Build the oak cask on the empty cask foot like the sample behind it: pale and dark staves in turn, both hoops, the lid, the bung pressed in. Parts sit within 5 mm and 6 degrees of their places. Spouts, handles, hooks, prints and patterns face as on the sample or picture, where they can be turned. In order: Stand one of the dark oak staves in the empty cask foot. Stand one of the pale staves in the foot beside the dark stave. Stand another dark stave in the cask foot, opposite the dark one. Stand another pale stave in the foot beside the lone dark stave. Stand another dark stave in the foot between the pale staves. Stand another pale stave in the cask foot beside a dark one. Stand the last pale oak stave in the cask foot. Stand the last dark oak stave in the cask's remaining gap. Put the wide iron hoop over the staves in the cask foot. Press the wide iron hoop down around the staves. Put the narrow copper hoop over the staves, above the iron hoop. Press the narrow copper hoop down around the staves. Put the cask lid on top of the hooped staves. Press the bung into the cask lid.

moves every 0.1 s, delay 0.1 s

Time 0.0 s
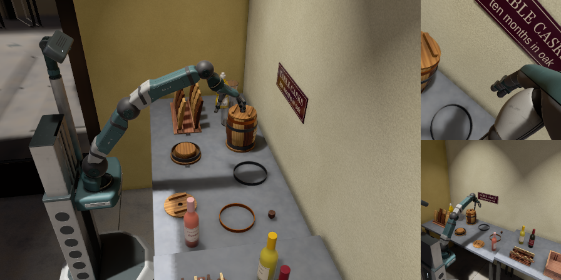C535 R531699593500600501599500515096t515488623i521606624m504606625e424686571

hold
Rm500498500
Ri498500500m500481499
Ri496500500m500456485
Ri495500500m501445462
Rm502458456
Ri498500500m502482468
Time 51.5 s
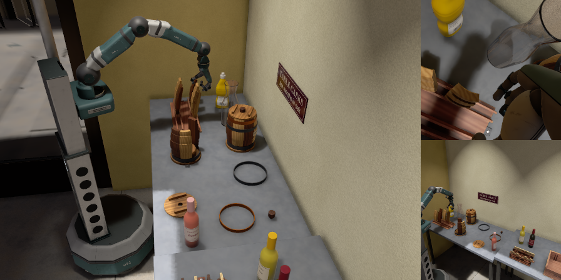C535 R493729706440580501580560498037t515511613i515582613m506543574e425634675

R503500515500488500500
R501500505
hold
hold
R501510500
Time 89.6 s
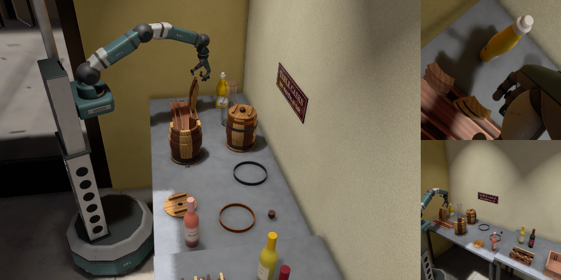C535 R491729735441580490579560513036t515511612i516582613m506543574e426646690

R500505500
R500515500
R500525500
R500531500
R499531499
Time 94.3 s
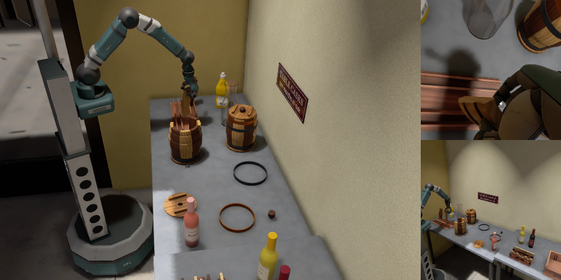C535 R475736696451581531571558460010t518528608i518561607m506546563e415621669

R472487447501525500500
R478486443500522499500
R487487440500518500500
R495493438500515500500
R502499437500512500500
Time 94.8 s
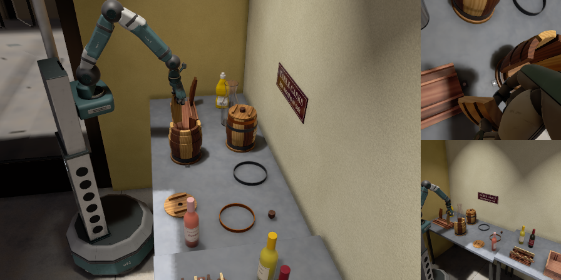C535 R465730667469581549550558436010t518529608i518561607m506546563e401610655

R507505440500509500500
R510510446499507500500
R511513455499505500500
R511513464499504499500
R508509476
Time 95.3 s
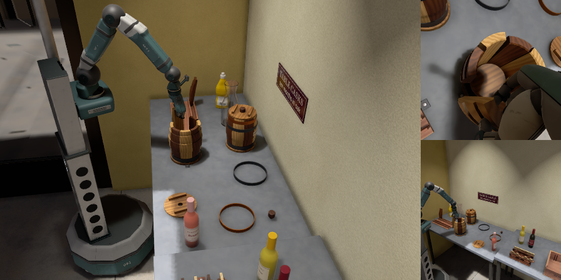C535 R469734640477582553540557429010t518529608i518561607m506546563e404612644

R503504489
R501500498500500500500
hold
R500500500t498504496
R502501499500503500500
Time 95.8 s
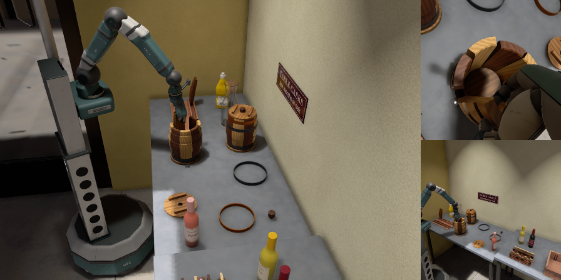C535 R471736636478582553539557428010t518529608i518561607m506546563e407614641

R505502498500509500500
R507503497501513500500
R508504497501515500500
R506506497501512500500
R503510498
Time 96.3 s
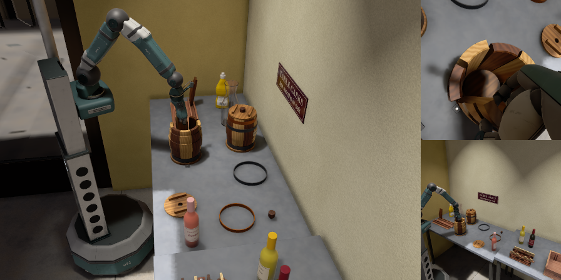C535 R474738635488581557525558422010t517529608i518561607m506546563e409615641

R501513499
R500512500
R500510501500501500500
R500508503500502501500
R501506507500503502500
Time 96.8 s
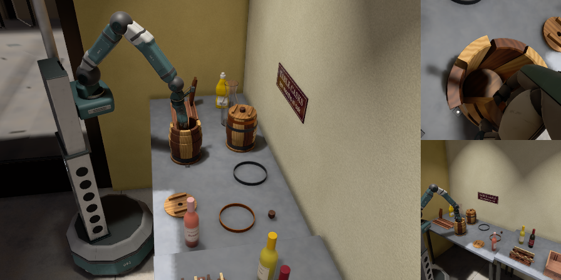C535 R474744635490581558522558422010t517528608i518560607m506546563e412618640

R503507510501505503500
R504509511501506503500
R503509510501506503500
R501506508500504502500
hold
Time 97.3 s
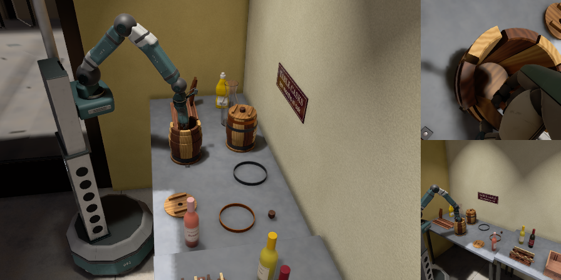C535 R476747640491580559512560421010t516528608i518561606m506545563e416621641

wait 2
Rt500503498i500497500
Rt500499500i500499500
Rt500498500i500502500
Rt500496499i500504500
Rt499490498i498512500m500499503
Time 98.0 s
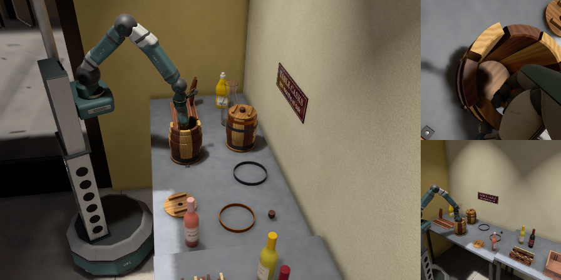C535 R476748640491580560512560421012t516526609i518562606m506545563e417621642

Rt500491499i498512501m500499506
R500500500500500500500t500496499
Rt501500499m500500506
Ri500501501m500500505
R500499500m500499505
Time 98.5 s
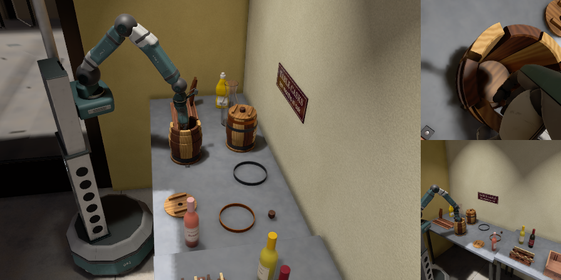C535 R476747640491580560512560421026t516518607i516574607m506544570e417621642

R500495499t500501500
R500489498m500500502
R500482498
R500476499
R500472500
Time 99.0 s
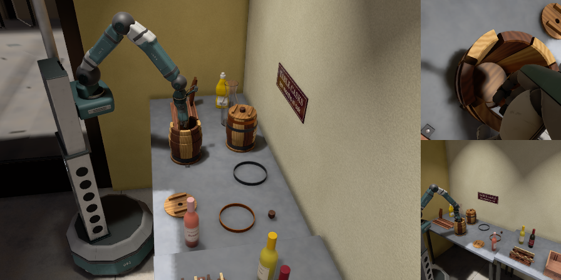C535 R476742640491580560512560421025t516519607i517575607m506544574e414619642

R500470500
R501472505500498500500t499492505i499508506
R503477515500494500500
R505485530500488501500i499506504
R507492546500481501500t500497502
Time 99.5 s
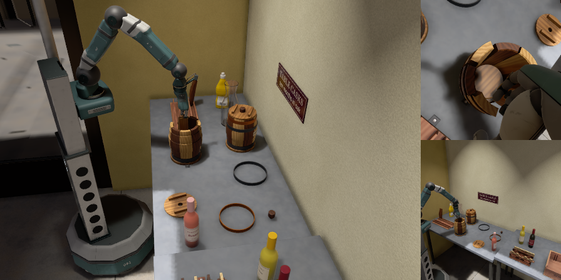C535 R476728644488580559516560422035t515513611i516582613m506544574e407613644

R509498557500476500500t500499501
R509502563500474500500
R509503566500474500500
R509503567500474500500
R510503567500475500500
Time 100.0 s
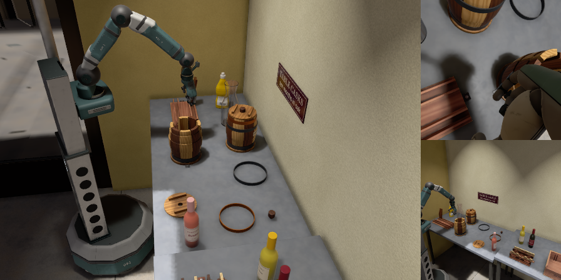C535 R479728674464580548547560436037t515511612i515582613m506544574e410615656

R510502568500475499500
R509502568500475499500
R509501568500475500500
R509500568500475500500
R509500568500475499500
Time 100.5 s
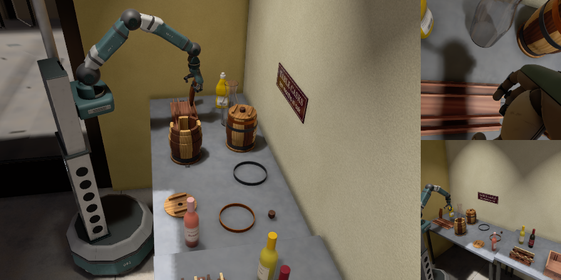C535 R483728709446580527571561464037t515511612i515582613m506544574e417624672

R508500568500475499500
R507500568500475500500
R507500566500476500500
R508500560501478499500
R506500550501481499500
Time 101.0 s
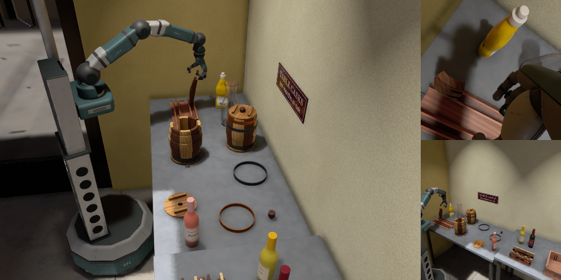C535 R487728743439579501579561498037t515511612i515582613m506544574e423642691

R504500538500486500500
R503501524500491500500
R501501510
hold
hold
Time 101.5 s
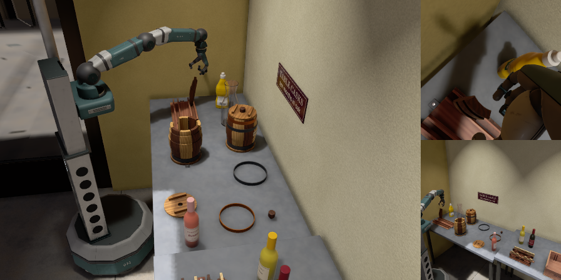C535 R488728757440580490578561513037t515511612i515582613m506544574e426662701

hold
R501510500
R500520500
R499529500
R499532500
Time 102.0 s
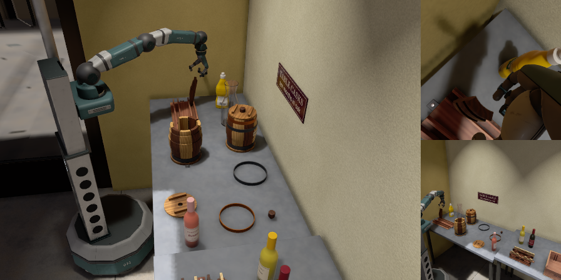C535 R488734757440580490579560513037t515511612i515582613m506544574e426662701

R498530499
R498526499t501506494i501494494
R497522499t501512494i501488494
R496519500t501511495i501489496
R495511500t501510498i501490499
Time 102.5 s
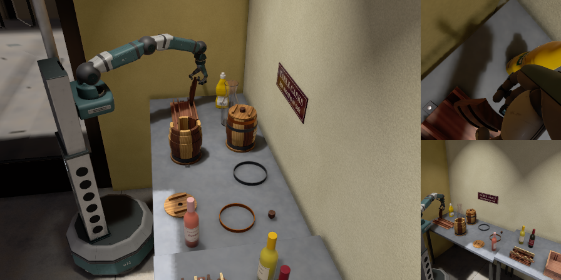C535 R487748756440580490579561513024t516519607i516574608m506544574e427667702

R494504499t501508499i501488500
R494500499t501505500i501492500
R493500499t500495500i500501499m500500499
R494500499t499497499i500502498m500500497
R495500499t499499499i500500498m500500497
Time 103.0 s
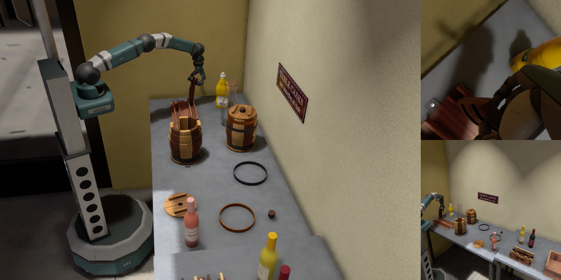C535 R484750756441580490579560513016t517523607i518564607m506544574e426663702

R496500500t501506498i501494498m500500497
R497500500t501506499i501495499m500500497
Ri501496500m500500497
Rt500505499i500497500m500500497
Rt500505499i500496500m500500497
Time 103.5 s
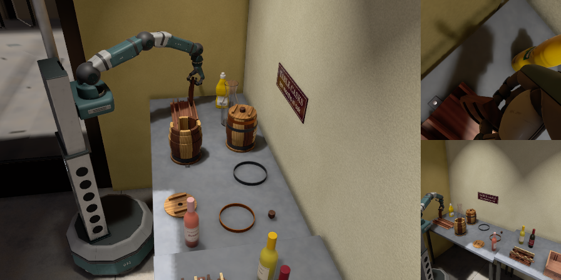C535 R482750756441580490579560513011t517526606i519560606m506545569e425661702

Rm500500497
R500501500m500500497
R500496500i501495498m500500497
R500490500m500500497
R500482500
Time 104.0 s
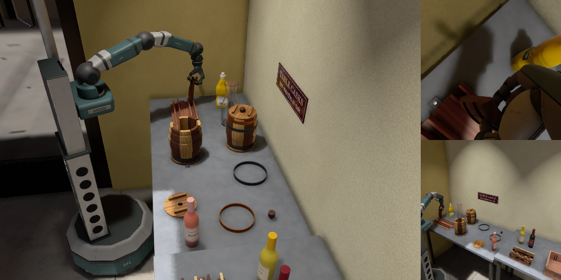C535 R482748756441580490579560513010t517528607i518561607m506546565e425660702

R499477498
R499477495500501500500
R498481490501502499500
R496488477501504499500
R493495463501505499500
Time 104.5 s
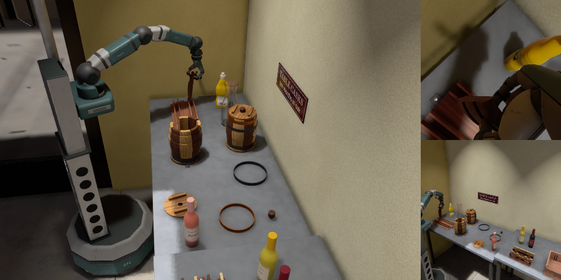C535 R482738753441581492580559512010t518528607i518561607m506546564e423652700

R491498450501506498500
R489499442501507498500
R488498438501508498500
R488497438501508499500
R488494438500508499500
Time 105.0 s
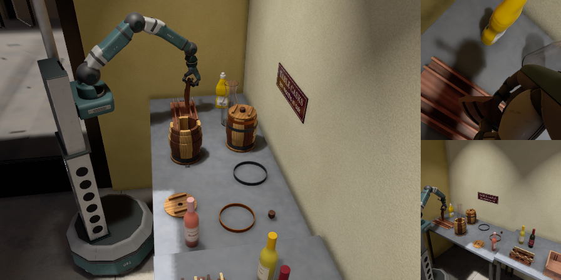C535 R477738725444583501583556503010t518528607i518561607m506546564e418631686

R488493438500508499500
R488491438500508499500
R489489439500508499500
R489488439500508499500
R488486439500508499500
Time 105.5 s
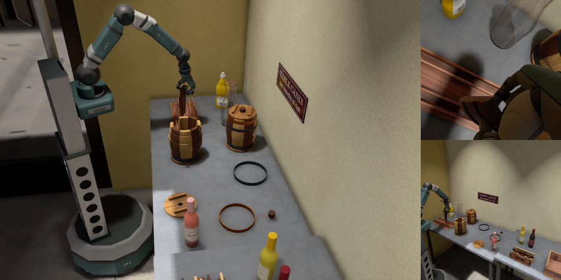C535 R471733694447584510584554491010t518528607i518561607m506546564e410617669

R488485439500508499500
R487484439499508499500
R487485439499509499500
R487486439499509500500
R487491438499509500500
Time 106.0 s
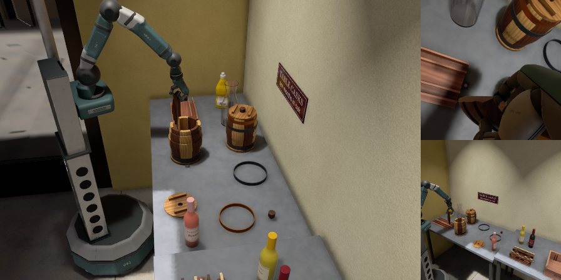C535 R464726663452586518583551477010t518528607i518561607m506546564e399608655

R488499439499510499500
R490512446499511499500
R493522456499510499500
R497526470500508500500
R500524483500506500500
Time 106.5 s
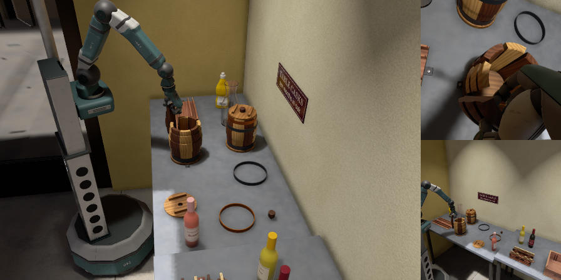C535 R459730637457587526578550462010t518528607i518561607m506546564e396607645

R501515492
R500506497
hold
hold
hold
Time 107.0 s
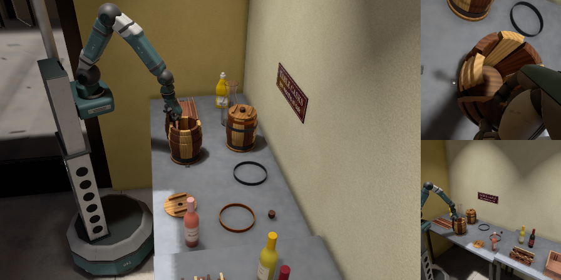C535 R459736634458587527576550459010t518528608i518560607m506546564e401610642

hold
hold
hold
hold
R505501497
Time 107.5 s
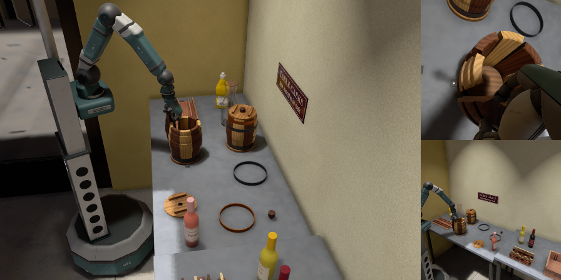C535 R459736634458587527576550459010t518528608i518560607m506546564e401610642

R510502494500500499500
R513503493t498503496m500499499
R512505493
R508508495
R504512497500499499500
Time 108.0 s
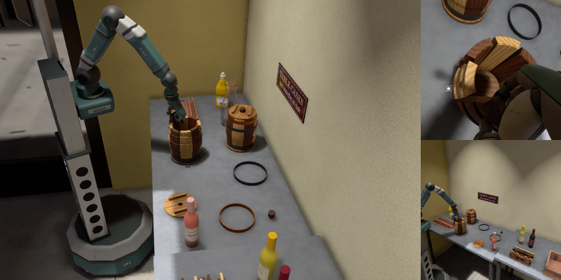C535 R464738631459587527576549459010t517528607i518560606m506546563e404612640

R501513499
R500511501500500500500
R499509502500501501500
R499507502501503502500
R499507503502505505500
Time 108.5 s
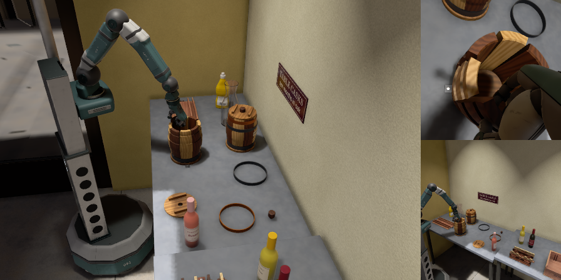C535 R465744631458587527576550459010t517527607i518560606m506546563e409615639

R500508505503507507500
R501508505502507507500
R500507505502506505500
R499504503501503503500
R499502501
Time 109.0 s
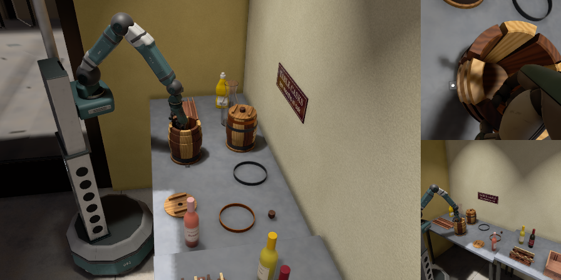C535 R465747633453581535566558452010t516527607i519560605m506545563e413619639

hold
Ri500497501
hold
Rt500503498
Rt500501499i500499500
Rt500499500i500501500
Rt500497500i500503500
Rt499495499i499505500
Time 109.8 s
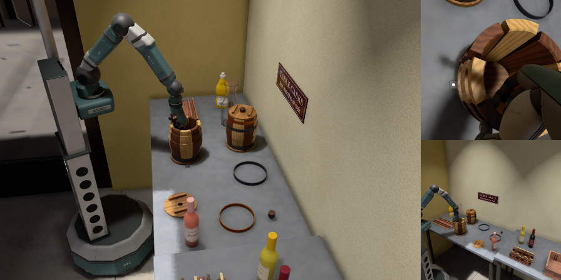C535 R465748633453581535566559453012t516526608i518561605m506545563e414619639

R500499500t499490499i498512501m500499505
Rt500493499m500499506
Rt501497499i499507501m500500506
Rt501501499m500500506
Ri500501501m500500505
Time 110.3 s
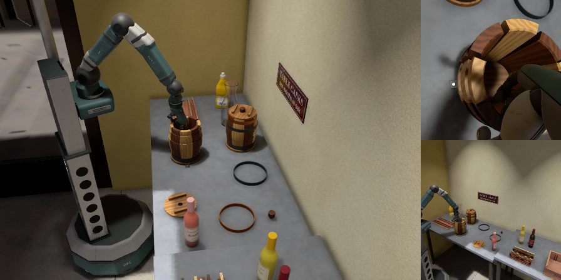C535 R464747633453581535565559453026t516518607i517573607m506544569e414619639

R501498499m500499504
R501493499
R502486499500501500500m500500501
R501479499
R501475499
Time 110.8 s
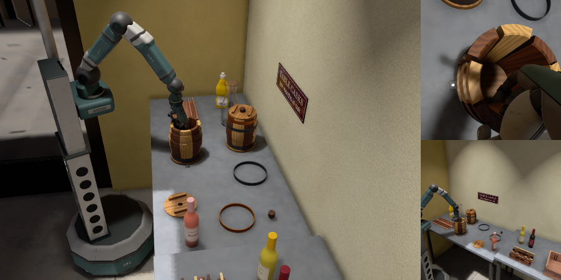C535 R465743633453581536565559452025t516519606i517574607m506543574e412618639

R500471500
R500469500t499495503i498507503
R500469500t499492506i499508506
R500471500i499507505
R500474500
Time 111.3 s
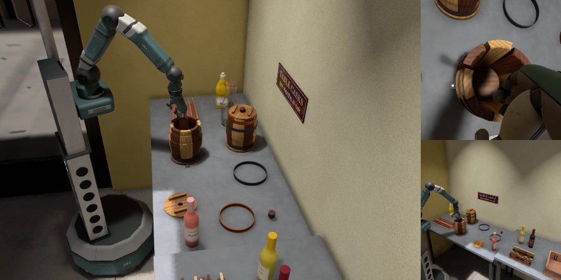C535 R465728633453581536565559452034t515513610i515581612m506544574e404612641

R500478500
R500487500
R500495500
hold
hold
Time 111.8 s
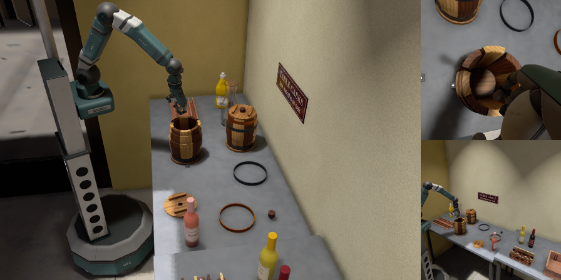C535 R465720633453581536565559452037t515511612i515582613m506544574e399609642

hold
R507503502500493500500
R514505505500486501500
R518506506500482501500
R518506506500482500500
R517506506500482500500
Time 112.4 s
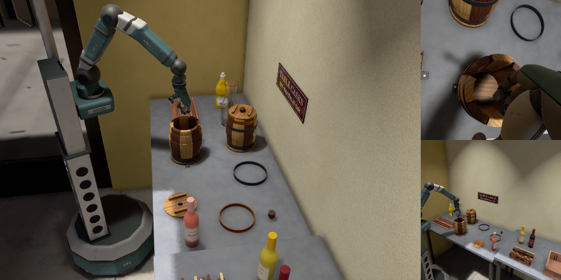C535 R470722634447580527571560463037t515511612i515582613m506544574e404612642

R517506507500482500500
R518507507500482500500
R518507506500482500500
R517506506500482500500
R516506507500482500500
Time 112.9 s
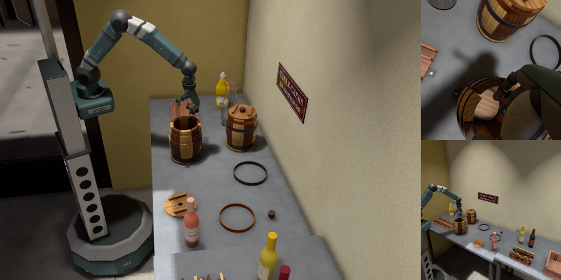C535 R479725637441580509579560489037t515511612i515582613m506544574e413618643

R516509506500482500500
R516513506500484500500
R510517504500490500500
R503518501500496500500
R497512497
